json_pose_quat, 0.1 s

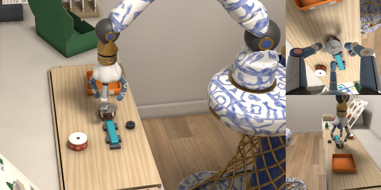R 532 -134 90, 0 0 -100, -47 88 0, 67, tips 0 -42 147, 36 21 147, -36 20 147. Base. Camera 1024 992 1019, -39 -70 -59, -89 45 5
{"arm": {"position": [0.532, -0.134, 0.090], "rotation": [0.000, 0.242, -0.970, -0.001], "gripper": 0.067, "thumb": [0.000, -0.042, 0.147], "index": [0.036, 0.021, 0.147], "middle": [-0.036, 0.020, 0.147]}, "base": [0.000, 0.000, 0.000]}

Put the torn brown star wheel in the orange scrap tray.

{"arm": {"position": [0.533, -0.135, 0.069], "thumb": [0.000, -0.041, 0.147], "middle": [-0.036, 0.021, 0.147]}}
